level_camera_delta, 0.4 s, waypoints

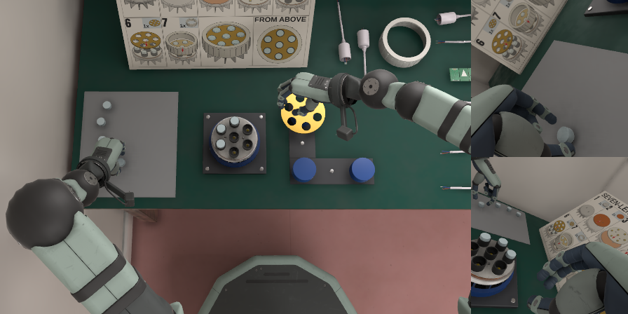R 117 975 333, -33 93 -16, -81 -19 55, 17, tips 12 25 104, 20 55 105, 5 55 105, -9 34 55. L -250 1077 241, 0 100 -1, -17 -1 -98, 16, tips 13 -19 105, 13 -60 105, 5 -36 62, -8 -33 55. Base. Camera 1106, 1 97 23, 100 -1 0

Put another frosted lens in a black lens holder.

R500500500500500500501t500500500i500500500m500500500r500500500 L498513501500500500489t500493500i500507500m500500500r500500500 B500500500
